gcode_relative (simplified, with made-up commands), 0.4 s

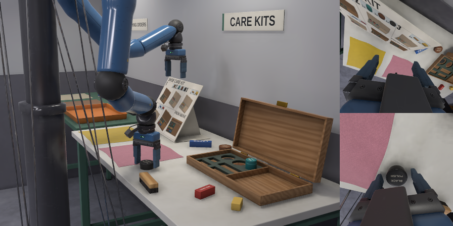R 230 -125 23, 0 0 -100, 27 -96 0, 78. L 623 138 312, 0 0 -100, 0 -100 0, 94. Base. Camera -696 -1292 525, 65 73 -20, 74 -67 0

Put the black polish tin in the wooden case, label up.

T1 G91 G1 X0.0 Y0.0 Z0.0 A0.0 B0.0 C0.0 S52.4
